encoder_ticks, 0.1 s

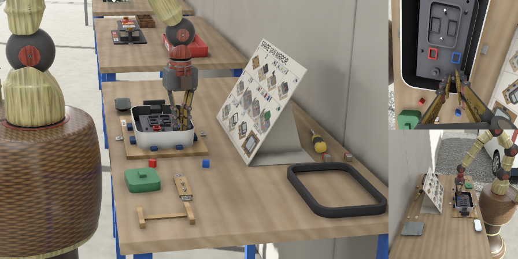R joints 21 -2 39 113 0 30 79, 407 -145 60, 0 0 -100, 99 -17 0, 13. Torso joints 229. Base. Camera -467 -1617 658, 50 80 -33, 85 -53 1
2288,2027,2490,3338,2043,2385,2945,13,229,0,0,2048

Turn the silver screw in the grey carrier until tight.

2289,2023,2491,3344,2042,2381,2604,13,229,0,0,2048
